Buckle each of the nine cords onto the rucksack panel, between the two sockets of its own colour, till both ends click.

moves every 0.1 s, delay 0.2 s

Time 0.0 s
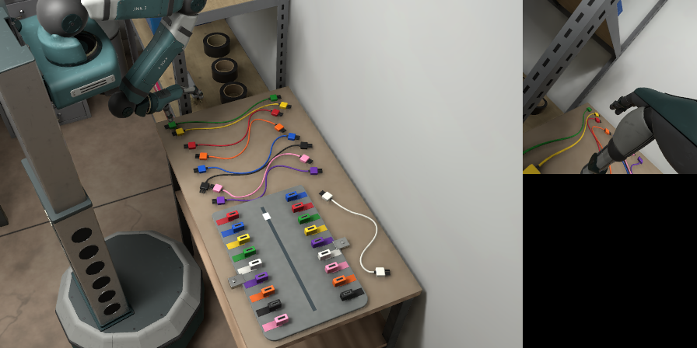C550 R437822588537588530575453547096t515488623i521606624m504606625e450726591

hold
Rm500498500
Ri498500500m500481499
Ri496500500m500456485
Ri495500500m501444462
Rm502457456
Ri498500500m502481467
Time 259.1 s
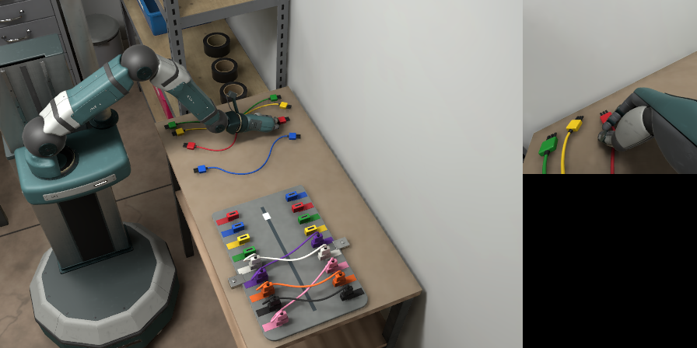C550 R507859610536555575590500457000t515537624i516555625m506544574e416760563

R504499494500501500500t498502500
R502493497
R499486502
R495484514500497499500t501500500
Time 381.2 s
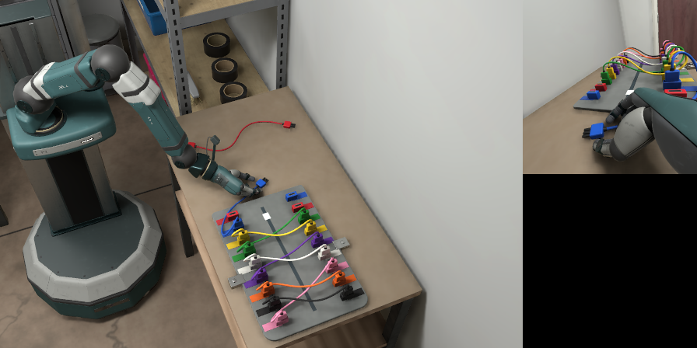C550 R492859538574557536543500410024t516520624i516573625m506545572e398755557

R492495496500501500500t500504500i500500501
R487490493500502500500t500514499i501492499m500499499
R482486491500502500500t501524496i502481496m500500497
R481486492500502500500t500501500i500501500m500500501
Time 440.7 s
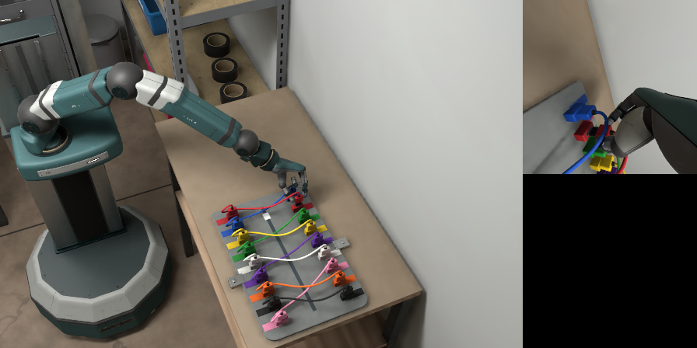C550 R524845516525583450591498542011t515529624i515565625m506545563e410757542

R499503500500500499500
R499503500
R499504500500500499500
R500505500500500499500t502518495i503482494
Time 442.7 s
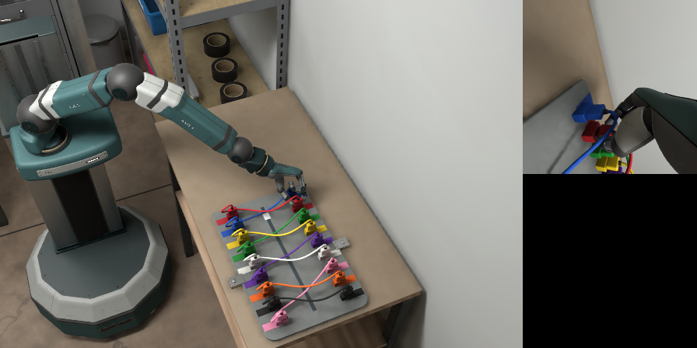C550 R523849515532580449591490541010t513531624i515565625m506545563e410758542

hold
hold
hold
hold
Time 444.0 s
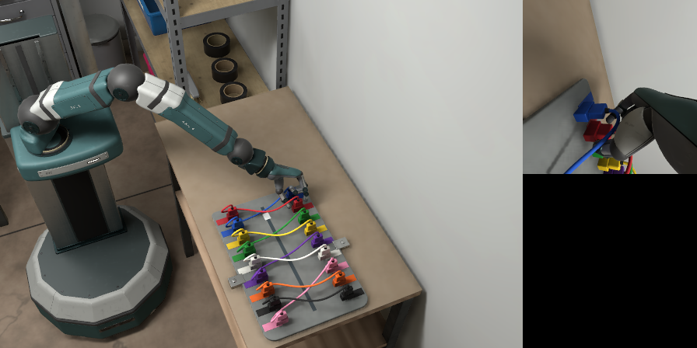C550 R523849515531580449591490540024t515520625i515574625m506543572e410758542

R494461506t500501500
R493455508500499500500
R491453510500499501500
R485456515502499502500
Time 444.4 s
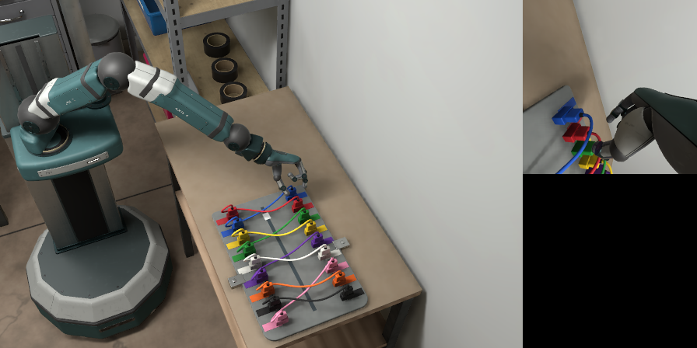C550 R521835518532580450591489541025t515519624i515574625m506543574e405750543

R477463520503499504500
R470475525505500506500
R466487529506501508500
R466495528506501508500
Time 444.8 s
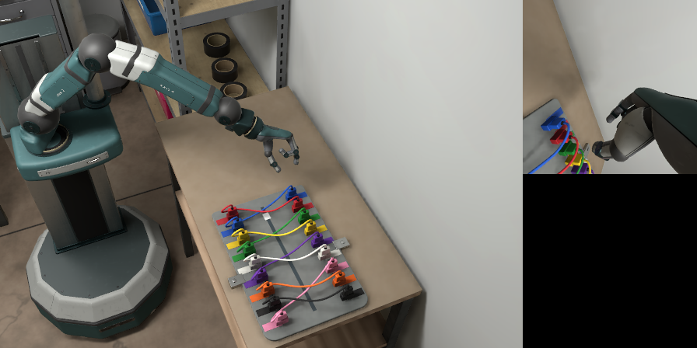C550 R513817525530583452590492542025t515519624i515574625m506543574e395738547

R469498526506501508500
R477500520504501507500
R485501514503500505500
R492500507
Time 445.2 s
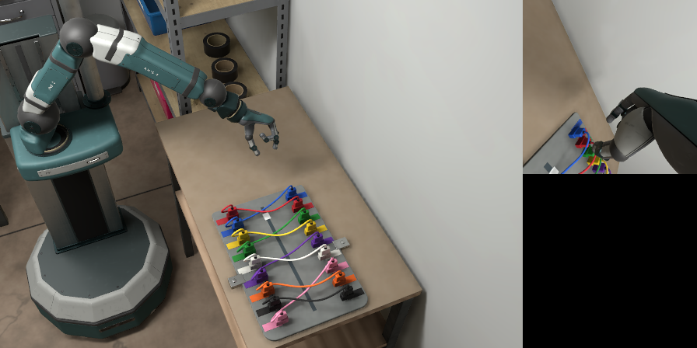C550 R499815537520589460591498541025t515519624i515574625m506543574e385730551

hold
hold
hold
hold
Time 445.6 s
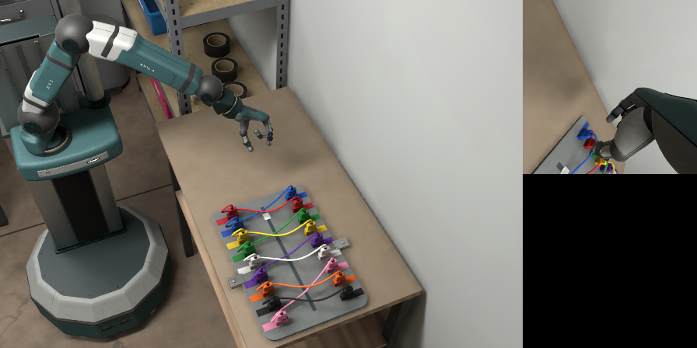C550 R496815540517591461591500541025t515519624i515574625m506543574e382728552

hold
hold
hold
hold
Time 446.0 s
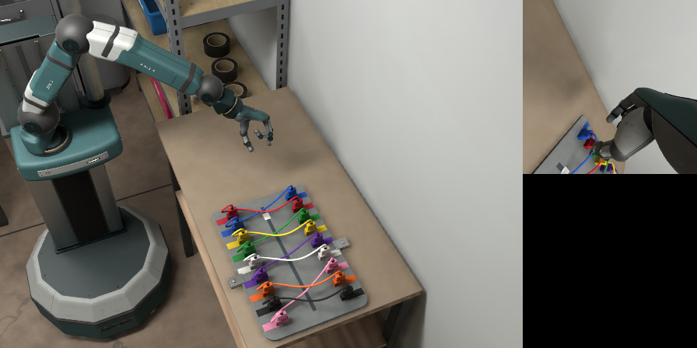C550 R496815540517591461591500541025t515519624i515574625m506543574e382728552

hold
hold
hold
hold
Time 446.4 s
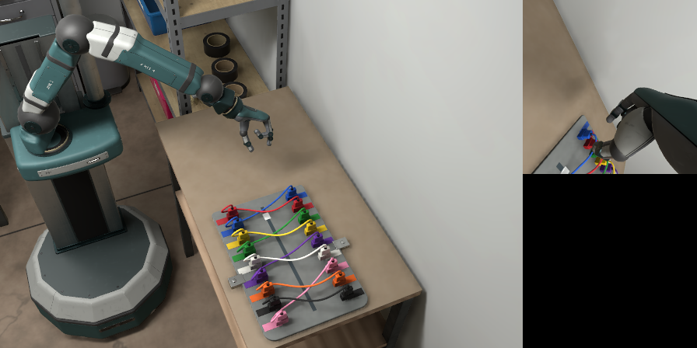C550 R496815540517591461591500541025t515519624i515574625m506543574e383728552

done
